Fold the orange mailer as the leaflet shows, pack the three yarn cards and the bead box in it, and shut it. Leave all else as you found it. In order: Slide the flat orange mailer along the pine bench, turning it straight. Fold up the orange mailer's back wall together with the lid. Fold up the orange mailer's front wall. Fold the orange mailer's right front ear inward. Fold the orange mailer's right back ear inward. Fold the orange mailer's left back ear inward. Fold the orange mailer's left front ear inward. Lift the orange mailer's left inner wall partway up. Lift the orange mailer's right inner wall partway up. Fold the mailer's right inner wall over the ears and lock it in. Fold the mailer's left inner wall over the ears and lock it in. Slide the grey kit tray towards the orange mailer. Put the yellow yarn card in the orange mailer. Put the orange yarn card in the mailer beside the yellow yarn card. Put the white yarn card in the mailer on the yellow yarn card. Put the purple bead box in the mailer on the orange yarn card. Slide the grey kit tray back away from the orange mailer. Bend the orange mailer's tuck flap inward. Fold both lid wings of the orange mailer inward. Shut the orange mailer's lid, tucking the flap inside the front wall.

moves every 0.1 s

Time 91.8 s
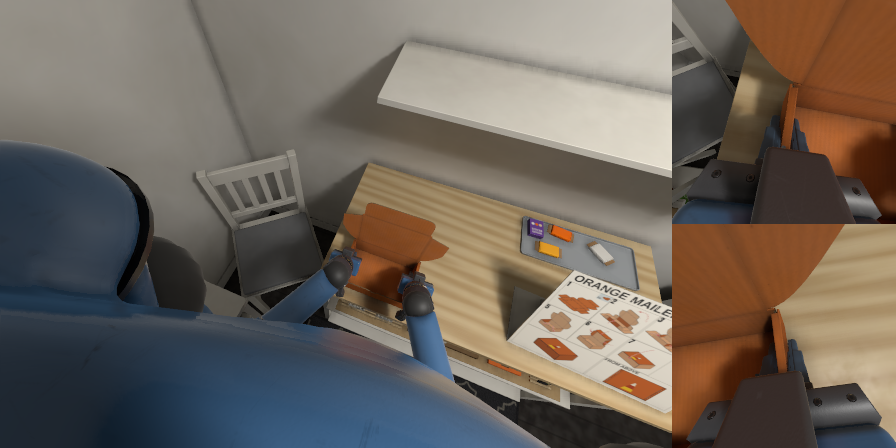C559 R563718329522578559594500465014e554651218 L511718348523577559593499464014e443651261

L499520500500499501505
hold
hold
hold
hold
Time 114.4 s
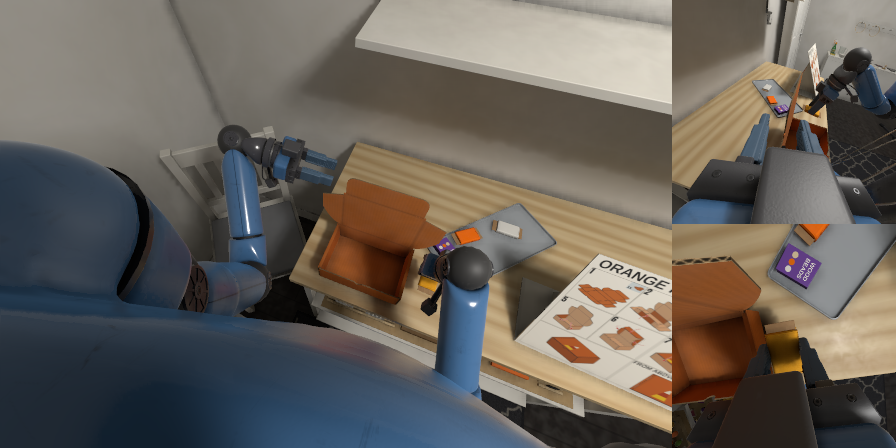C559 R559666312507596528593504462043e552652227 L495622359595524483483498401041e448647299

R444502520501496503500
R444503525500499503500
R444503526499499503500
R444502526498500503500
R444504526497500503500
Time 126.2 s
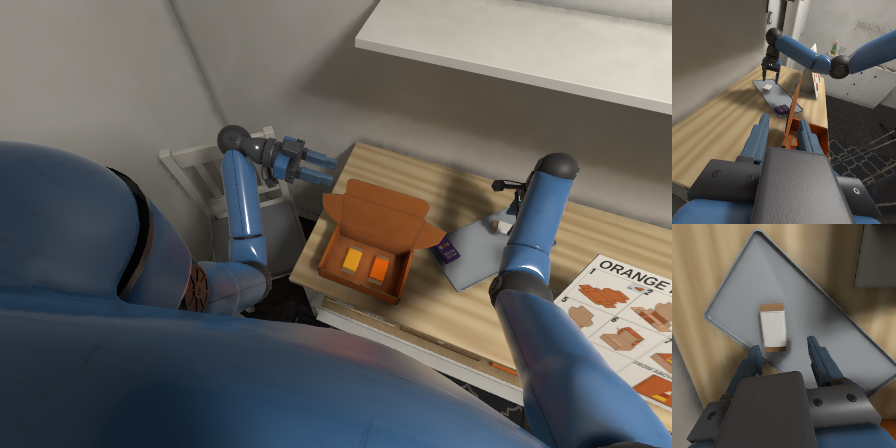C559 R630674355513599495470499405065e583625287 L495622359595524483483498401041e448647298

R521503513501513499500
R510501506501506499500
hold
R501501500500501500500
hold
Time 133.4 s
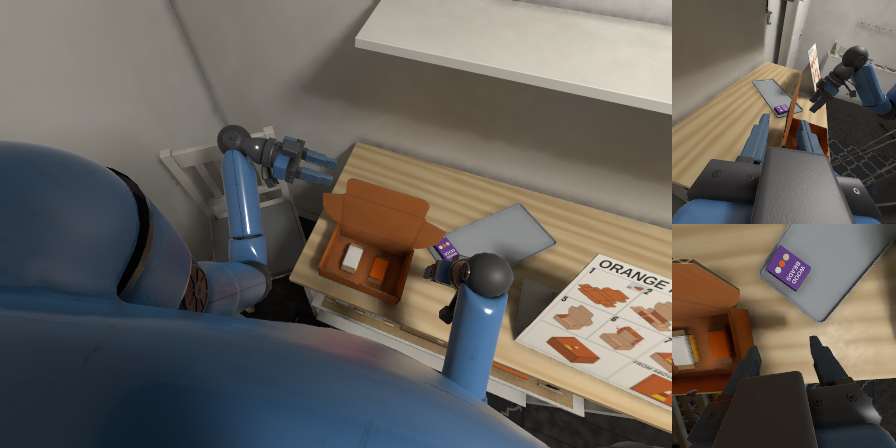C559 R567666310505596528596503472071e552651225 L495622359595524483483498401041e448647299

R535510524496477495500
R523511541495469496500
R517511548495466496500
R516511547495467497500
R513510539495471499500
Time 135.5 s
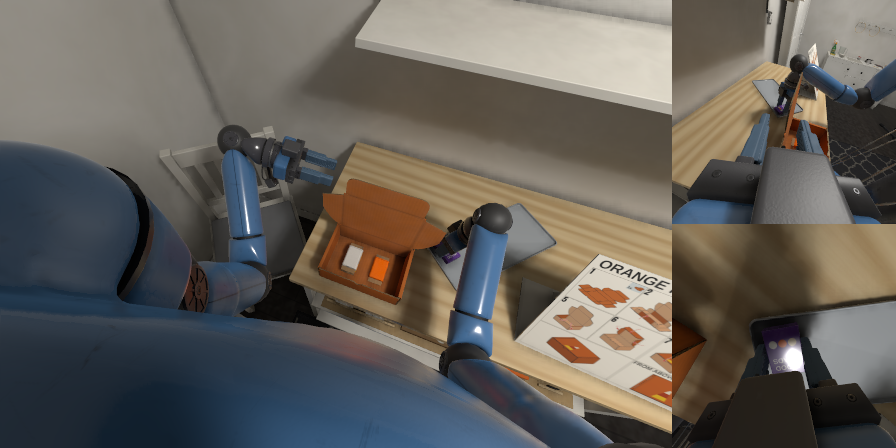C559 R581686339494599512589500546047e561647257 L495622359595524483483498401041e448647299

R500499499
R500489499
R500477500
R500470501502500500500
R500470500503500500500
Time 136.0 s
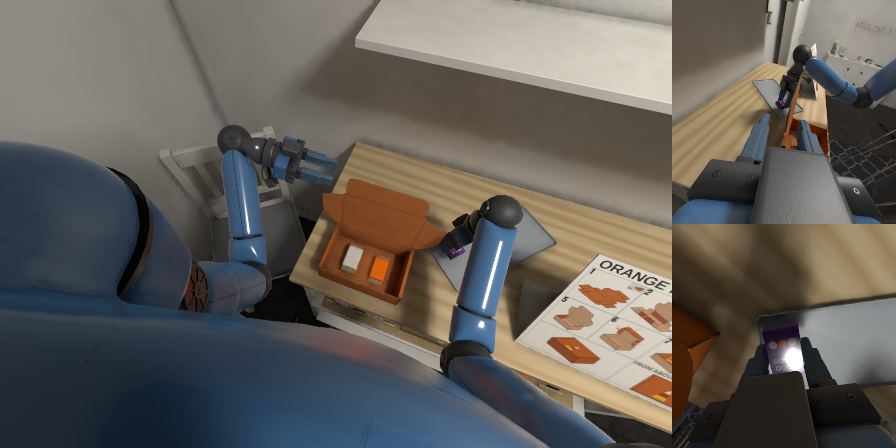C559 R581676338494599514589499546047e562646258 L495622359595524483483498401041e448647299

R500482500
R500495500
hold
hold
R509494487504510499500
R516487473507520498500
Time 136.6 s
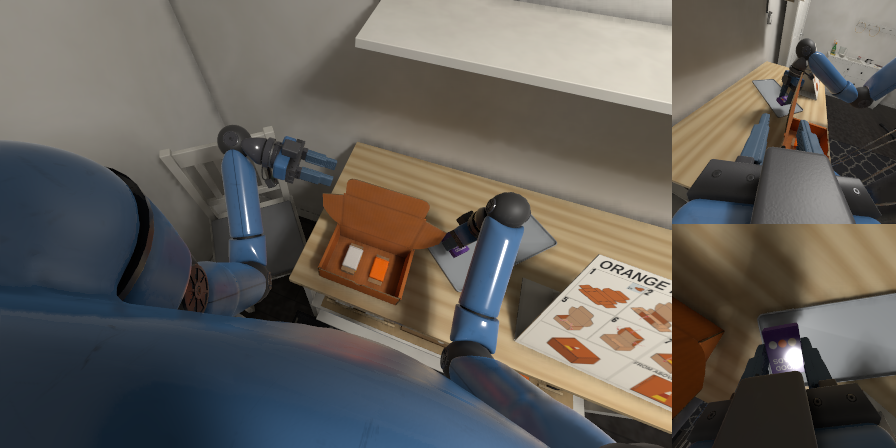C559 R581672338494599516590498544047e562647257 L495622359595524483483498401041e448647298

R513484462508527499500
R502485457508530500500
R481492458505529502500
R462499463502527504500
R452501468501525505500
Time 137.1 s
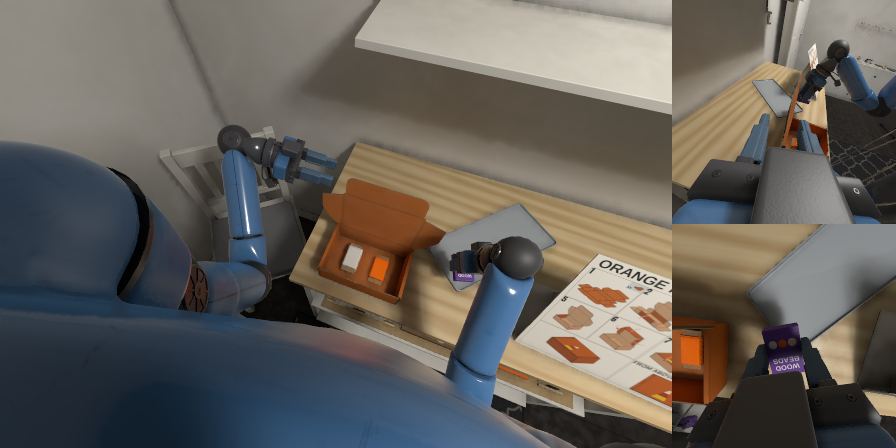C559 R578665315506596528599497489047e554651234 L495622359595524483483498401041e448647299

R449502474501522506500
R447503490501515506500
R445504508500508505500
R445504521500502504500
R445505527499499503500
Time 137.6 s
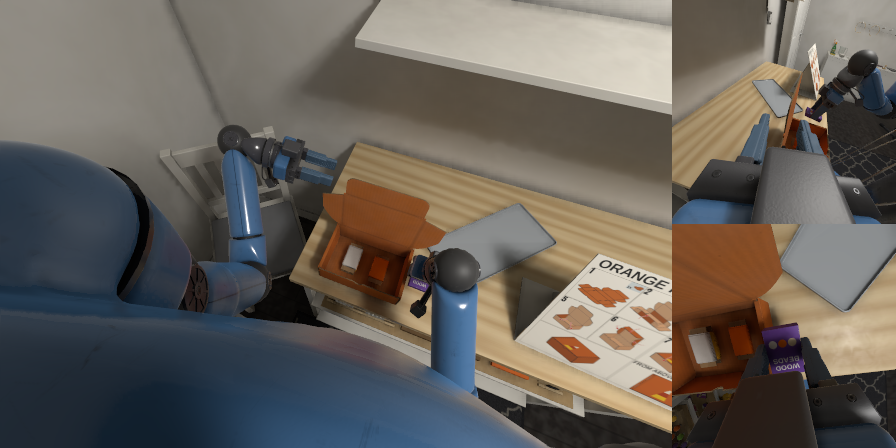C559 R549666313505596528593505464047e553652228 L495622359595524483483498401041e448647299

R446508528498499503500
R450514525496499502500
R467526516491500500500
R484535508488500499500
R494533503491500499500
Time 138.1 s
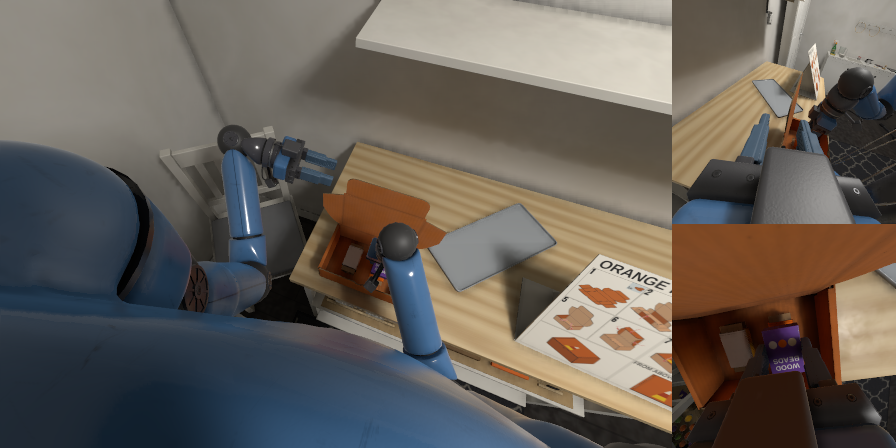C559 R529676322505599516593501464047e549651243 L495622359595524483483498401041e448647299

R498525501496500500514
R499513500
hold
R500501500
R500501500
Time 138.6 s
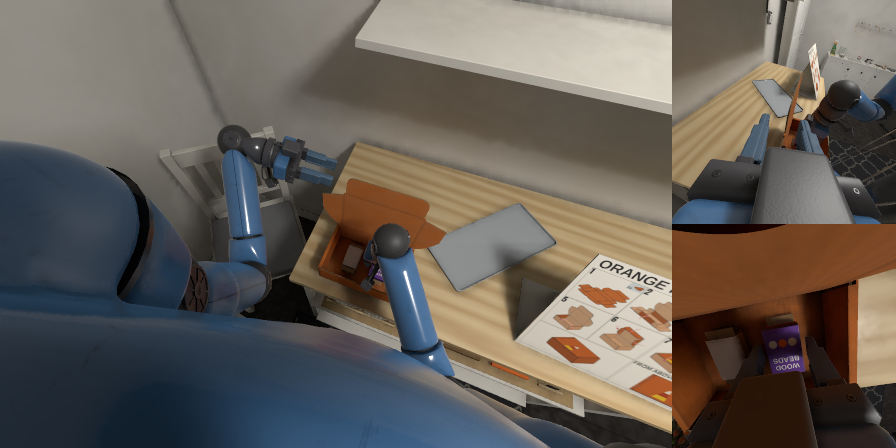C559 R528683323505599513593500463061e548651243 L495622359595524483483498401041e448647299

hold
hold
hold
R500482500505499501500
R502463499509499502461
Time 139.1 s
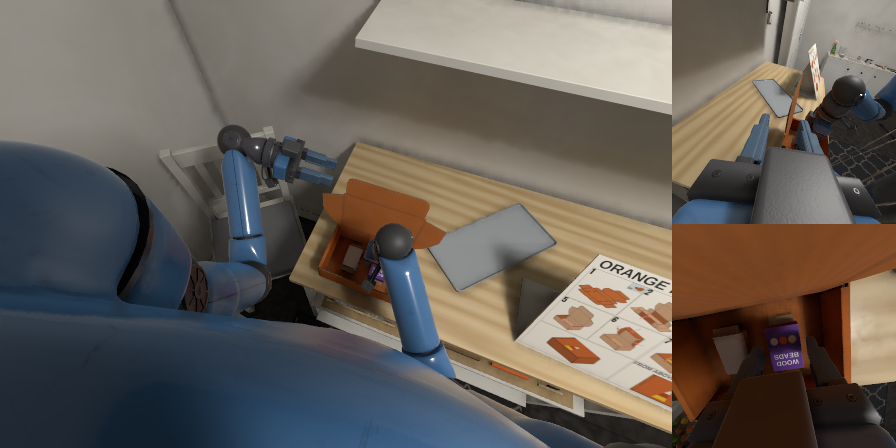C559 R529677323504598518593503464061e549651242 L495622359595524483483498401041e448647298

R516460493511499501500
R532468486510500500500
R545482480506500499500
R553496477502501498500
R557503477500503497500
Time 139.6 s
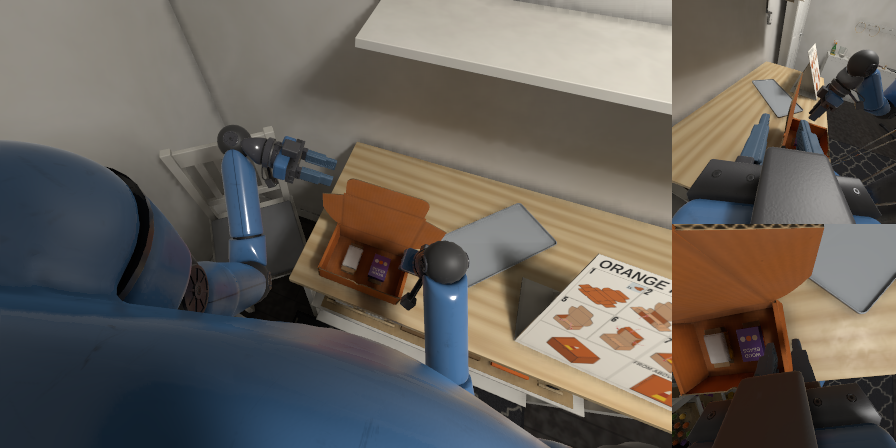C559 R550665314504596529593507464022e552652230 L495622359595524483483498401041e448647299

R557506479498507497500
R555512486496518499500
R553518493495529500500
R551521498495535501500
R548521500497536501500
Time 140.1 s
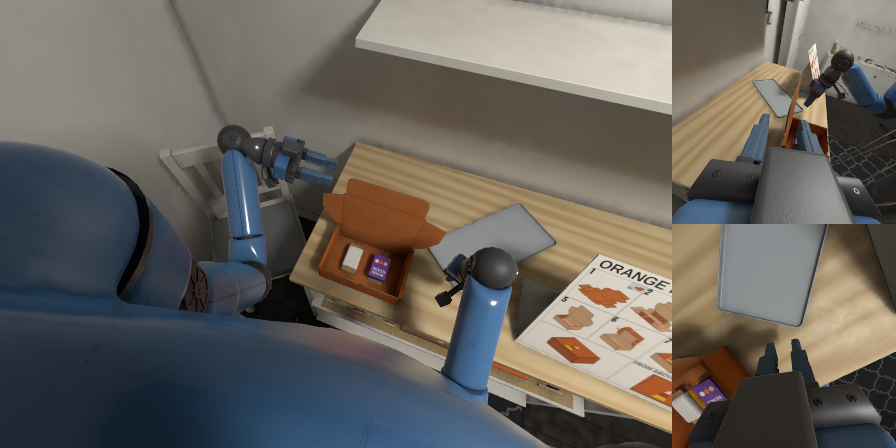C559 R579673309514597518568504427022e552652228 L495622359595524483483498401041e448647299

R540519500500531500500
R531515499502524499500
R520510499502515499500
R509505500501508499500
R503502500
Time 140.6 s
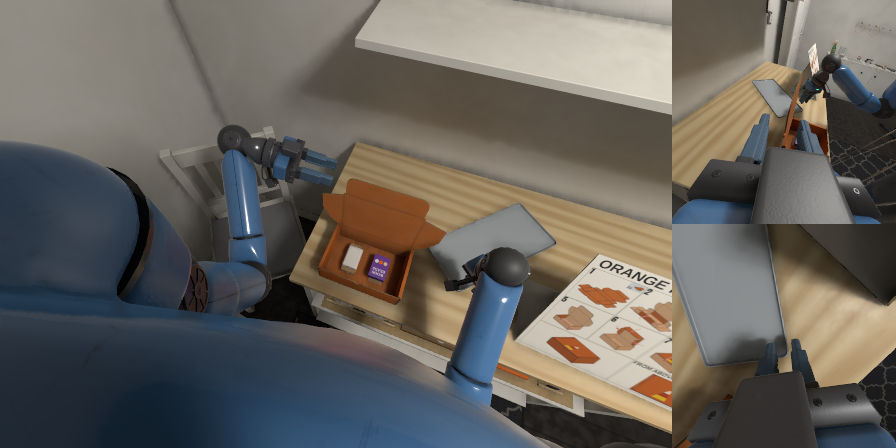C559 R590678309520597515542505409022e553652231 L495622359595524483483498401041e448647299

hold
hold
R500513500
R500524500
R500525499
R500519500500500500478
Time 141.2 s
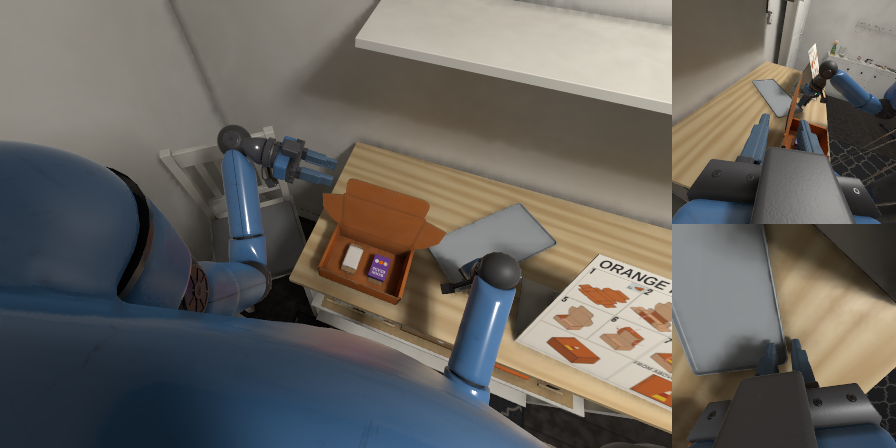C559 R590685309520597514542505409022e552652229 L495622359595524483483498401041e448647299

R500511500
hold
R500502500
hold
hold
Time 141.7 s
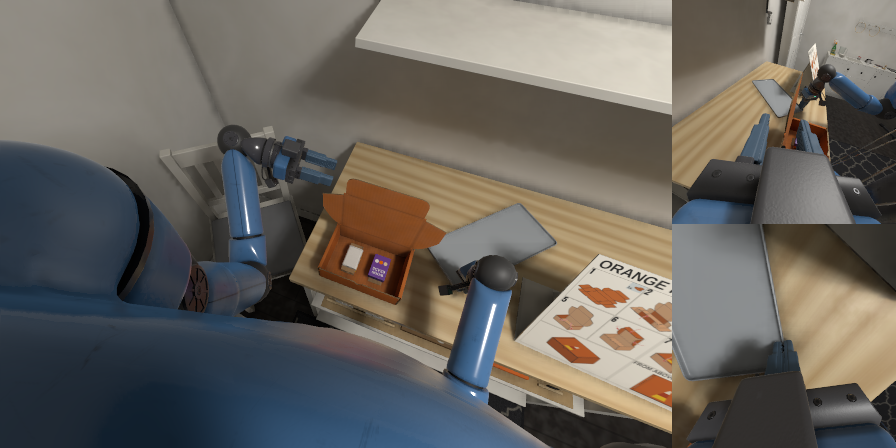C559 R590688309520597514542505409003e552652228 L495622359595524483483498401041e448647299

hold
hold
R505501507501503500500
R510501514501507500500
R516501521500510500500
R520501526500512499500
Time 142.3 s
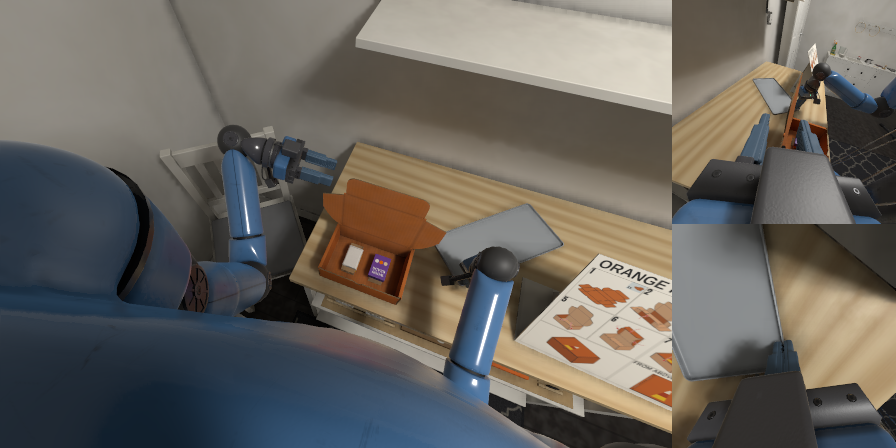C559 R594688315521597512534505406003e555651235 L495622359595524483483498401041e448647299

R524501530501513499500
R527501530501514499500
R530501529501515500500
R532501528501515500500
R533501526501515499500
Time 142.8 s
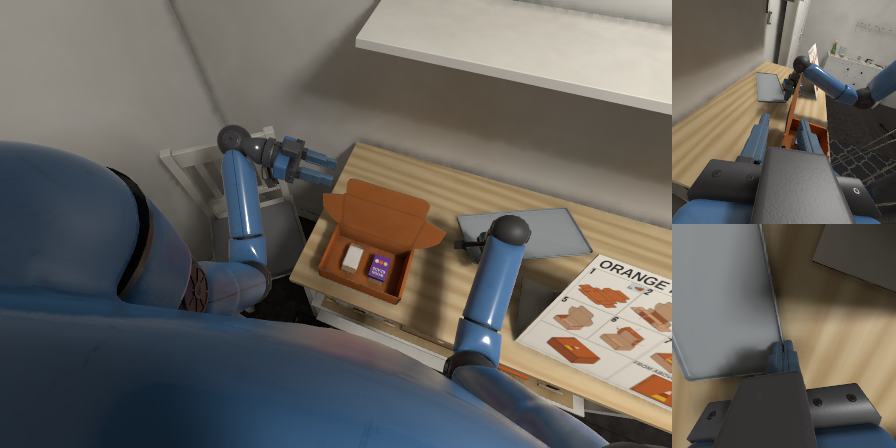C559 R608688329523597507510504401003e564647255 L495622359595524483483498401041e448647299

R535500524501514499500
R537500521501513499500
R538500519501513499500
R539500516500512499500
R540500513500511499500
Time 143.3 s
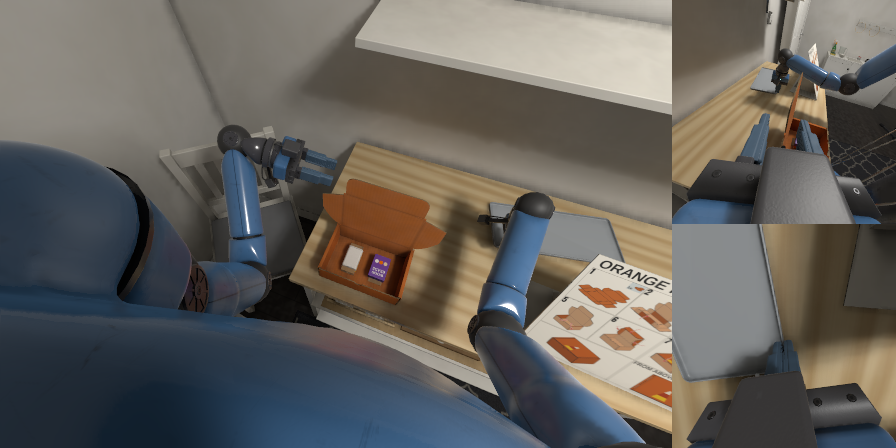C559 R629688342524597499481504402003e576637273 L495622359595524483483498401041e448647299

R540500511501509499500
R540500508501508499500
R537500505501507499500
R533500503501505499500
R526499501501503499500
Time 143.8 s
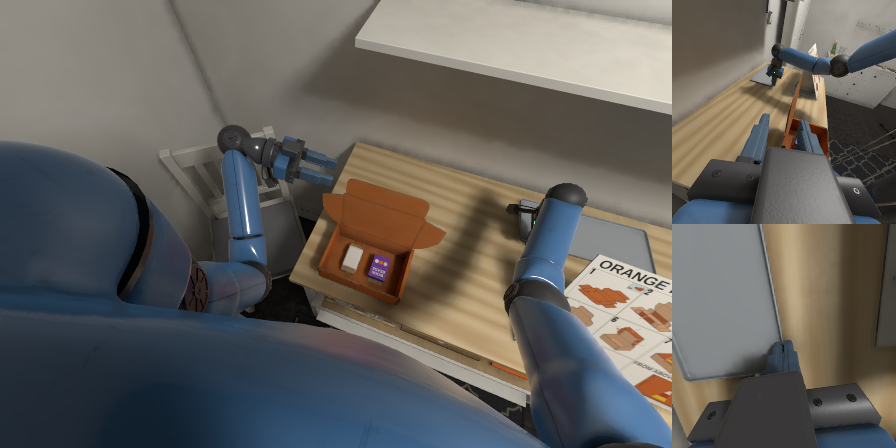C559 R648688346524597496468504405003e590624283 L495622359595524483483498401041e448647298

R519499500500502499515
R509500500500502499500
R503500501
hold
hold
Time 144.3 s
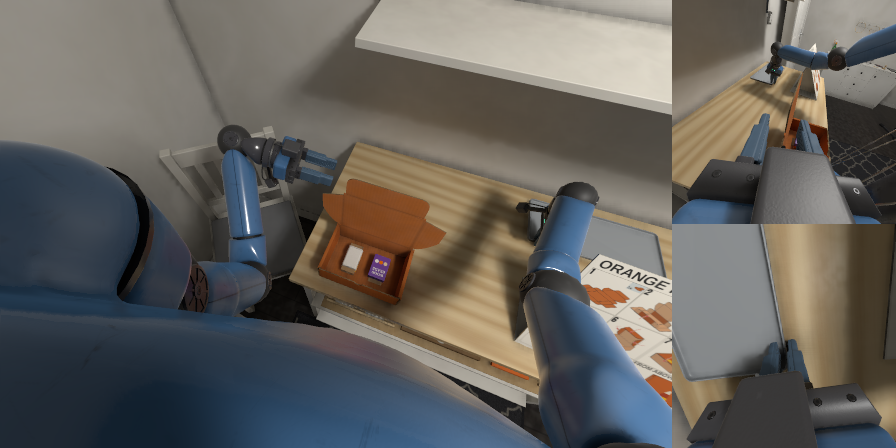C559 R655688346524597496465505407018e594620286 L495622359595524483483498401041e448647299

hold
hold
hold
R495485499501496500518
R488471497501492499500
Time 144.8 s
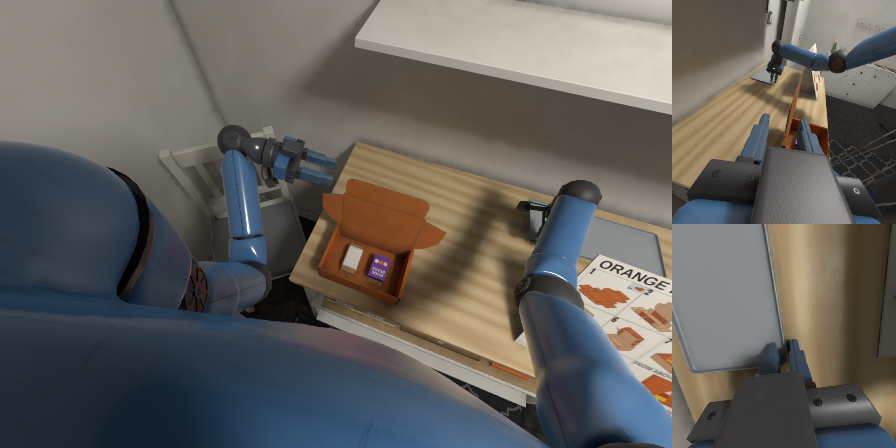C559 R654683346525597498469506405018e592622284 L495622359595524483483498401041e448647298

R474477494503484499500
R461489492504477499500
R452495490505472498500
R447495490505468498500
R445495489505465498500
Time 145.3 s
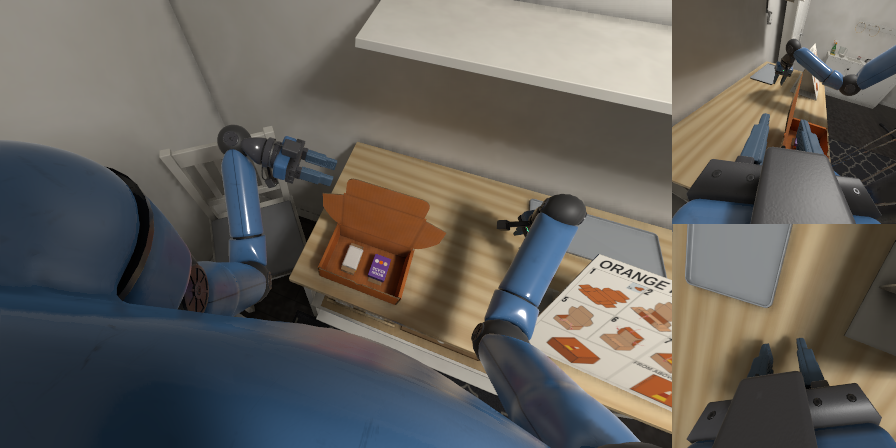C559 R633677342525596516511514401036e577640267 L495622359595524483483498401041e448647299

R446495489506465498500
R450496490506465499500
R458497492506464499500
R466498494506465498500
R471499495506465498500
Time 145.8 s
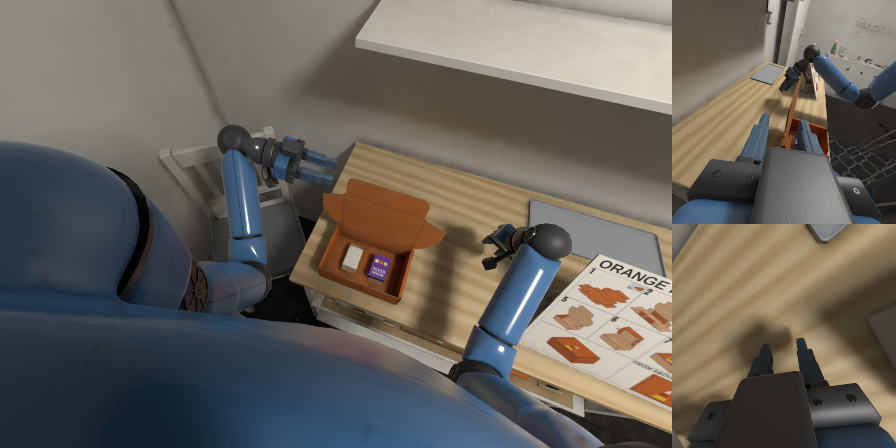C559 R609674337510592539569522431036e564649250 L495622359595524483483498401041e448647299

R474499495506465498500
R475498495506465498500
R476498495506465498500
R476499495506465499500
R476499495505466499500
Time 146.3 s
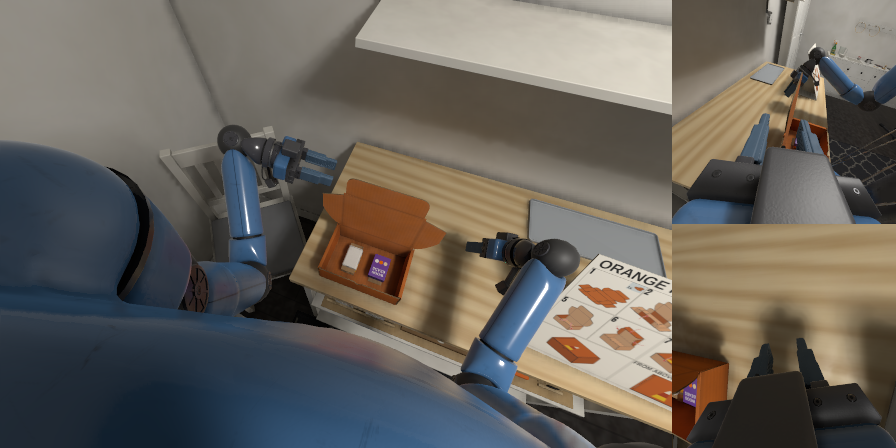C559 R595673334483586548597524491036e562650244 L495622359595524483483498401041e448647299

R476498495505466498500
R476498496506465498500
R476499496506465498500
R477498495506466498500
R477498495506466498500
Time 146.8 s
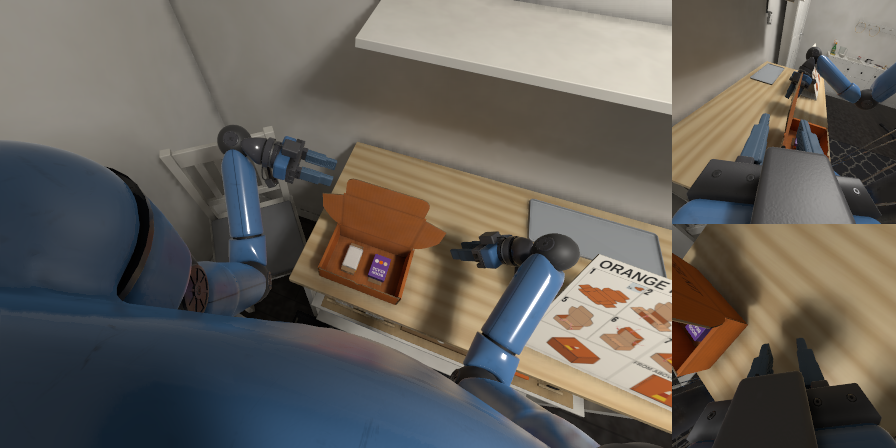C559 R582671331458583537582517555036e564649247 L495622359595524483483498401041e448647299

R477498495508467497500
R477498495511471496500
R480498496512476496500
R484499497511482496500
R490500498507489497500
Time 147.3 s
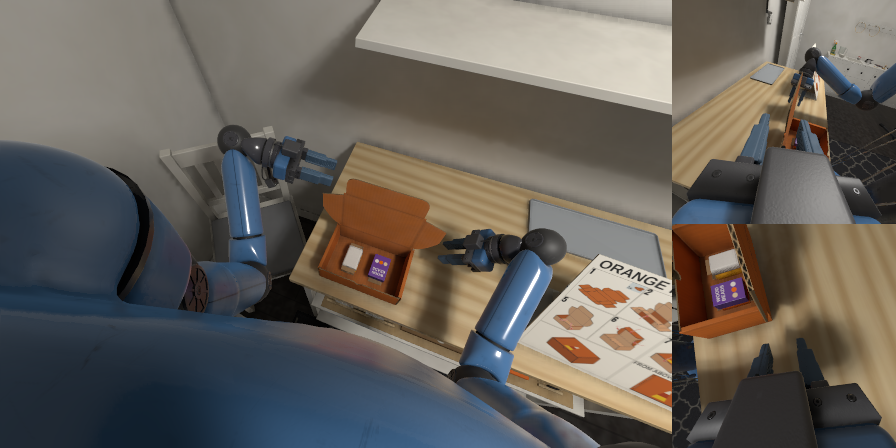C559 R570670329447580528544497590036e563649247 L495622359595524483483498401041e448647299

R495501499503495499500
hold
hold
hold
R500500500
R500498500 L500502500
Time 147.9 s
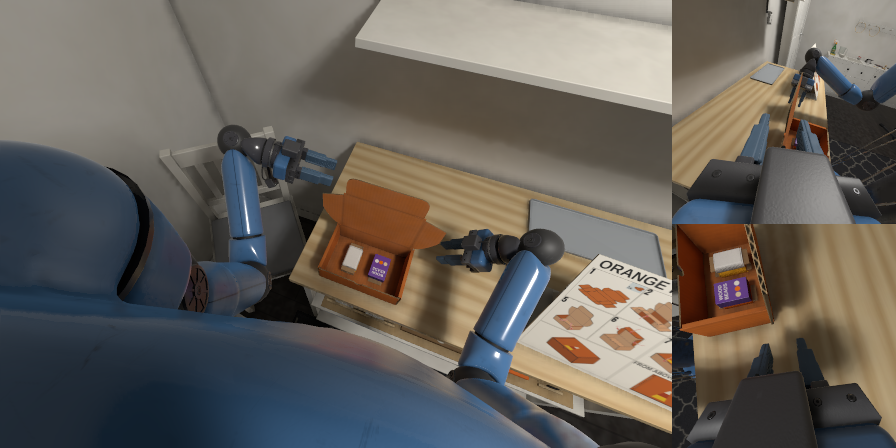C559 R569669329447580528541495591036e562649247 L495622359595524483483498401041e448647299

R500495500e501496501 Le500496498
R501493500e500491500 Le500492497
R501490500e500488500 Le500490495
R500488499e500486500 Le501488494
R499485499e500484500 Le501486494
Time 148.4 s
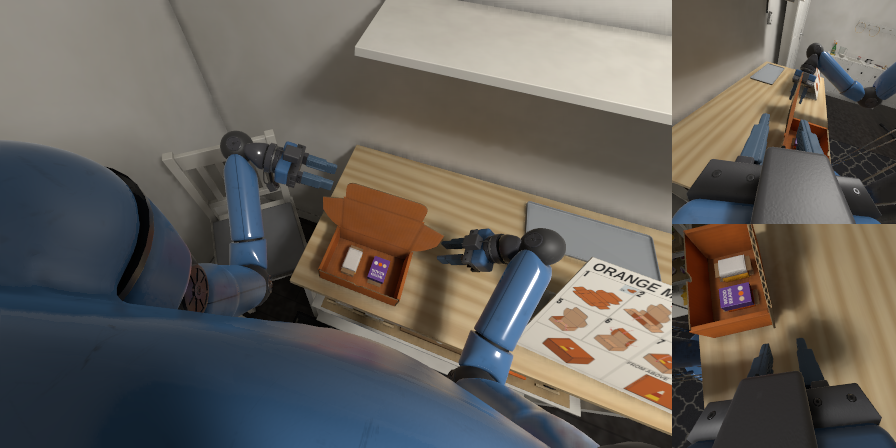C559 R570669329447580528542495591036e563649247 L495627359596524483483498401041e448647296

R500484500e500482500 Le501484494
R500482500e500481501 Le501483493
R500481500e500480501 Le501482493
R500481500e500479501 Le501481494
R500480500e500479501 Le501481494
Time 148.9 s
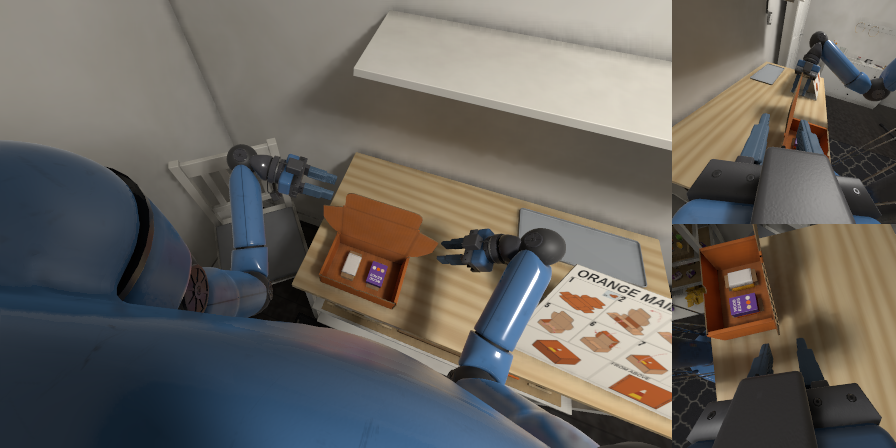C559 R570669328447580528542496591036e563649247 L495638359596524483483498401041e449648293

R500480500e500479501 Le501481495
R500481500e500479501 Le500481495
R500482500e500480500 Le500481496
R500483500e500481500 Le500482496
R500485500e500483500 Le500484497
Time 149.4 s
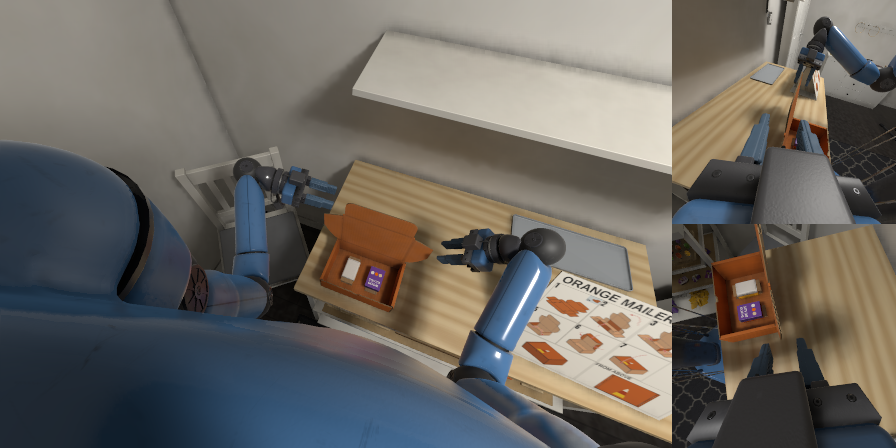C559 R570669329447580528542495591036e563649247 L495649359596524483483498401041e449649290

R500488500e500486500 Le500486498
R500490500e500489500 Le500489498
R500492500e500491501 L500500500e500492499
R500494500e500494501 Le500494499
hold
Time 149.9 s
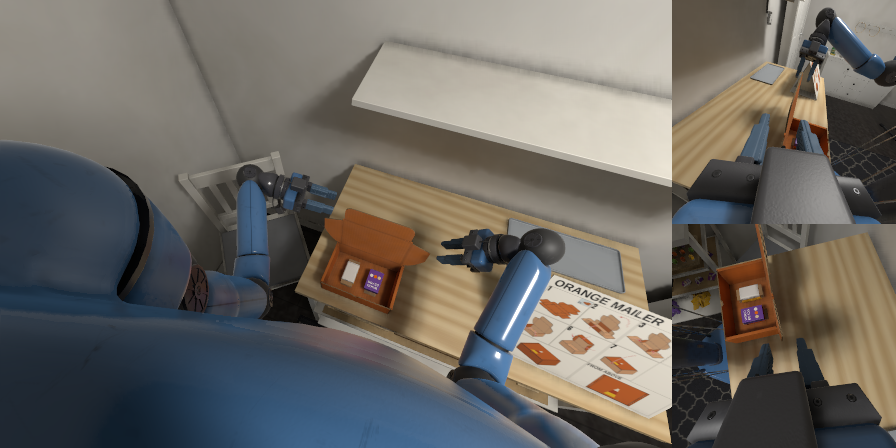C559 R570669329447580528542496591036e563649247 L495655359595524483483498401041e449649290

hold
R498503500499500500500 L502502498500501501500
R487514504495497501500 L516507493499506505500
R476525509492495502500 L531513488498512509500
R474528510491495502500 L535515487498513510500
